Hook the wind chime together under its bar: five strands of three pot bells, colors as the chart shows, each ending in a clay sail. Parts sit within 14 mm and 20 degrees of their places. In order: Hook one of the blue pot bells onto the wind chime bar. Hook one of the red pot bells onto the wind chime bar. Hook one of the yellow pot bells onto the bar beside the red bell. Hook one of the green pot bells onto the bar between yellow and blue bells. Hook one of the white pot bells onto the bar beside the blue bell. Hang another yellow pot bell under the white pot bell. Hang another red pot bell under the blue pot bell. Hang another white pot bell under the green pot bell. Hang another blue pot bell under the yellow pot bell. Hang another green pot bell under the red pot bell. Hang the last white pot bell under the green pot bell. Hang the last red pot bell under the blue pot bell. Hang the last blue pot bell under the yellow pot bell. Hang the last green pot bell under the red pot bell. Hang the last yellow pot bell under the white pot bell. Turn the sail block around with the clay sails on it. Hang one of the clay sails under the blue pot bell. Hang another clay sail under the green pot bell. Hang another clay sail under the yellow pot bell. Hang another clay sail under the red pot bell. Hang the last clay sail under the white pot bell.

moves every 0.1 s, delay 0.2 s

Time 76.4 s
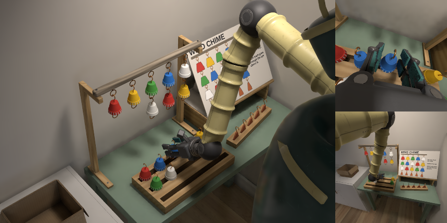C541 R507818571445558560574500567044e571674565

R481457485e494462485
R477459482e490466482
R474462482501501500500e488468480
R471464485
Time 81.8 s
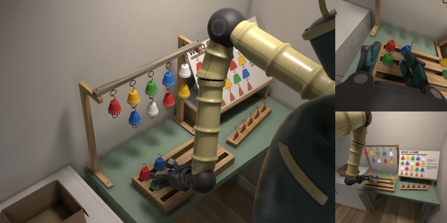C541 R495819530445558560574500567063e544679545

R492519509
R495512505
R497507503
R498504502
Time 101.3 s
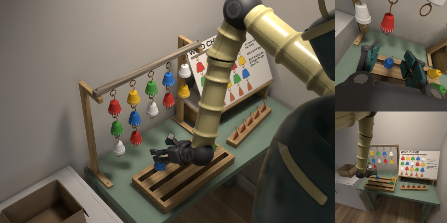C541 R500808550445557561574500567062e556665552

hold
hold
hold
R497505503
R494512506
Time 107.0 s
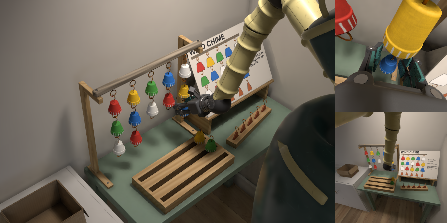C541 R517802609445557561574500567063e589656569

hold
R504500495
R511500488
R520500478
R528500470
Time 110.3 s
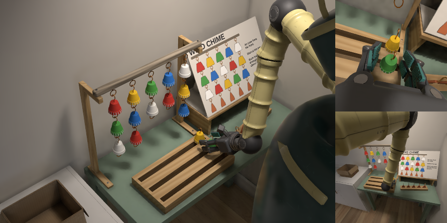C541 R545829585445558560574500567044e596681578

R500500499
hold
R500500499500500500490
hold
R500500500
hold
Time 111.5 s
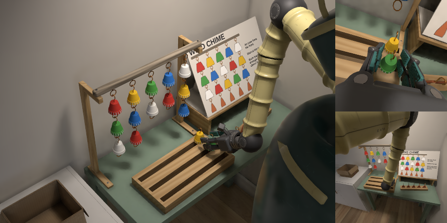C541 R545825585445558560574500567044e597675577

R478464499
R470469499
R463473499e483476486
R457479499500501500500e478482485
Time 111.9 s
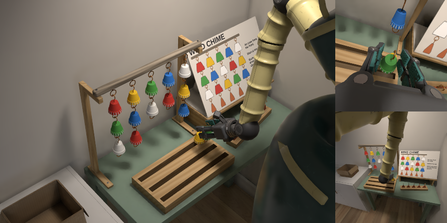C541 R535807585445558560574500568044e593659572

R454484500e474488484
R455488504e475493485
R458492509
R470496511
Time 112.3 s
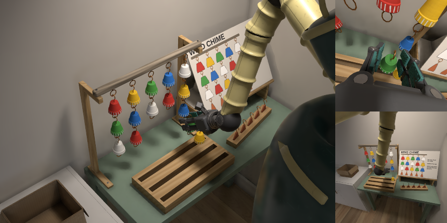C541 R516799585445558561574500567044e583653565

R483498510
R494499506
R498499501
R500499500
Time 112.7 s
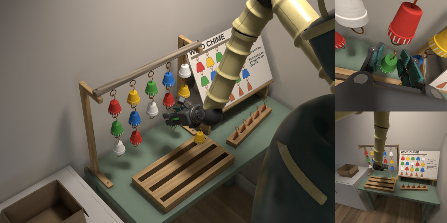C541 R507798590445558561574501567044e579653563

hold
R500500501
R497501505501500500500
R494501509
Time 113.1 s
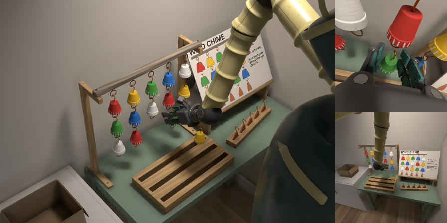C541 R506798590445558561574501567044e579653563

R492500510
R492500509
R494500506
R497502503
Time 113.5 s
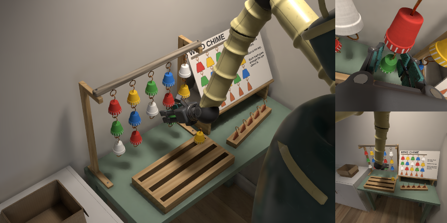C541 R503798594445557561574500567044e577654563

R498505502
R499506501
R500506500
R500505499500500499519
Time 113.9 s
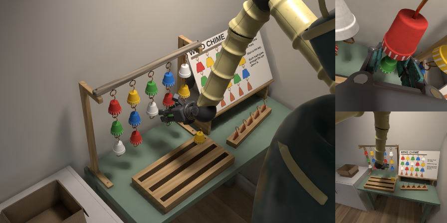C541 R502800595445557561574500567044e577656563

hold
hold
hold
R500500500
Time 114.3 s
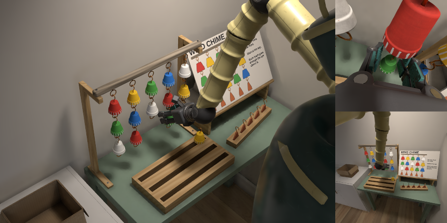C541 R502802595446558561574499567063e576657563

hold
hold
R504500495
R510500489
R520500481
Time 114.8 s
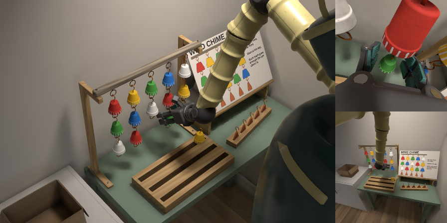C541 R503802595446558561574499567063e576657563

R529501475e512499506
R537503478
R544506485
R547509493
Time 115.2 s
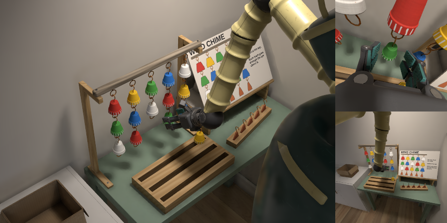C541 R515802585446558561574499567063e581656565

R547512499
R544512505
R539511509
R527508510
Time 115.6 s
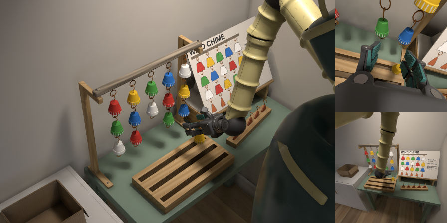C541 R533806583446558561574499567063e592659572

R516505508
R507502505500500500500
hold
hold
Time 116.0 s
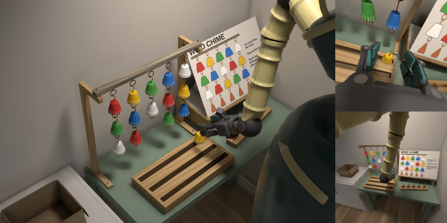C541 R544810587445558561574500567063e599661574

R497505502
R494513505
R489524510
R485531514
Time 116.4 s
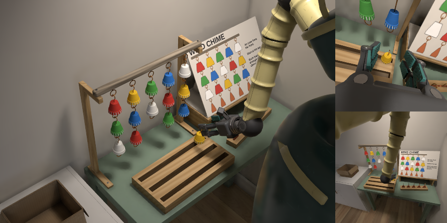C541 R543811588445557561574500567063e598664575

R485531514
R487527512
R491519508e496520502
R495511505
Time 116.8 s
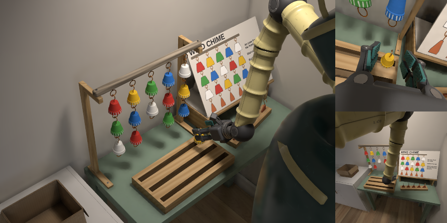C541 R537826595445557561574500567063e592676576

R497506503
R498504501
R499502500
hold
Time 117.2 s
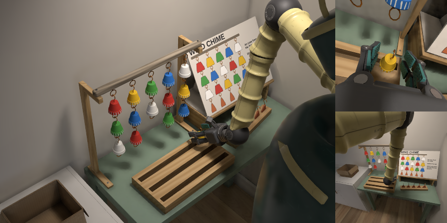C541 R535829596445558561574500567063e592680576

R500499500500500500473
hold
hold
hold
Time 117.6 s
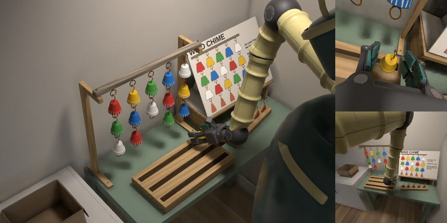C541 R535829597445558561574500567051e592680576

hold
hold
R499492500
R498483500
R495470500
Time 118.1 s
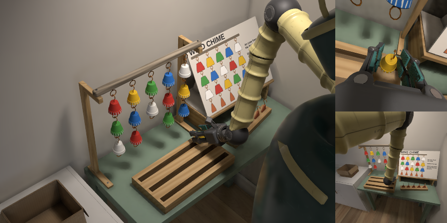C541 R535828597445557561574500567044e592679576

R491459498
R486458493
R483465488
R478474482
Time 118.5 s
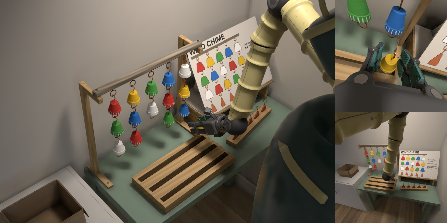C541 R530811594445558561574500567044e592664573

R474483476
R468491471e474495486
R464496466
R461496469
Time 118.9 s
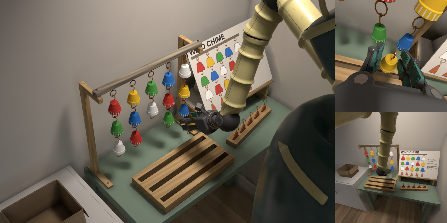C541 R519804585445558561574500567044e583657567

R459494476
R457491486
R458488494
R468489501
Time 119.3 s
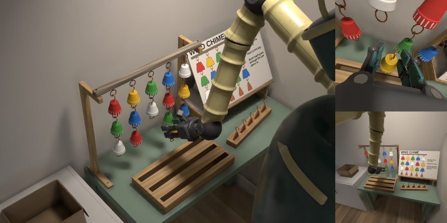C541 R499801575446557561574499567044e568656558

R480492504
R491496503500500501500
R498498501
hold
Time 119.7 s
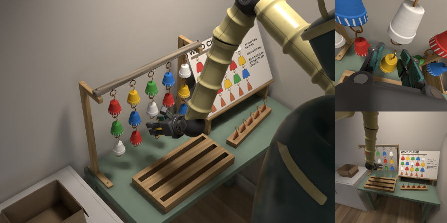C541 R491798576445557561574500567044e564654554

hold
R497500505
R494500509
R492500510
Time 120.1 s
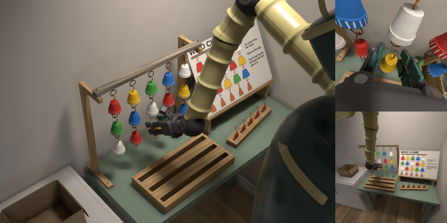C541 R491798577445557561574500567044e564654554

R492499509500501499500e500502501
R494500506e500502501
R496502504500500500500e498504500
R498505502
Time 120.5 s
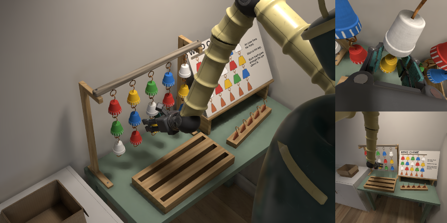C541 R487799581446558561575499566044e564655555

R500507500
R501507499
R500505500500500500518
hold
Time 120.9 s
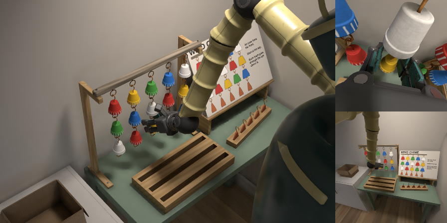C541 R487802581446558561575500566045e563657555

hold
hold
hold
hold
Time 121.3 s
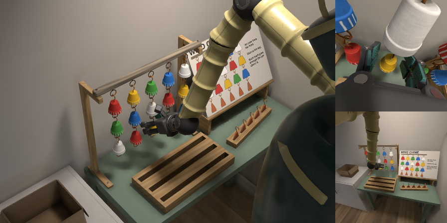C541 R487802581446558561575500566062e563658555

R501500498
R504499495
R512498487
R521497478500500500503
R530497475
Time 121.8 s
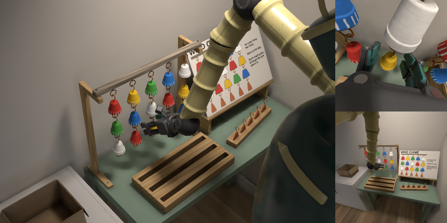C541 R490801579446558561575500566063e563657555

R536498478
R540501491498501501500
R542503505496502501500
R544504517491505501500e544497525
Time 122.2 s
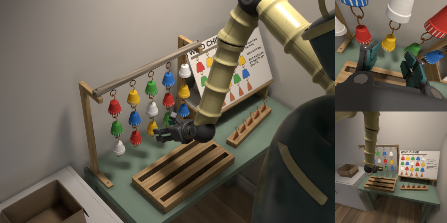C541 R507801571446559561575501566065e569655558

R543505523487508501500e553496527
R539504523486510501500
R534504520485510501500
R529503518485511501500
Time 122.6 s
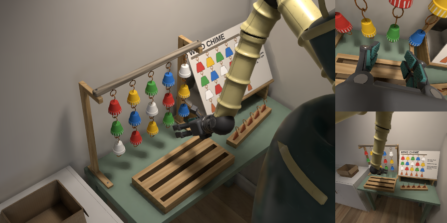C541 R525803579452568555583515554065e589653568

R527503517485511500500
R526503516485511500500
R525503514486512500500
R523502514487512499500
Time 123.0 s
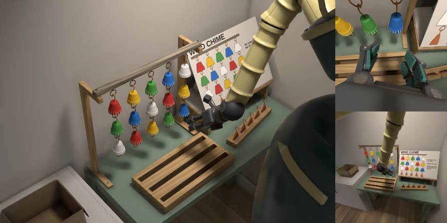C541 R537805587459579546590526534065e606650572

R523502514487513499500
R523503513487513498500
R523502513487513498500
R523502514488514498500
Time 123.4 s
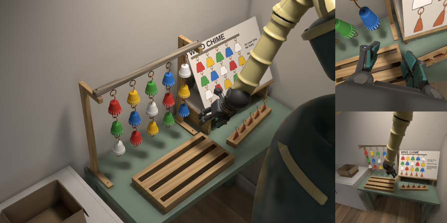C541 R548806592468588536595530510065e613646572

R523503513488514497500
R523503514488514496500
R523503513489514496500
R523503514490514496500
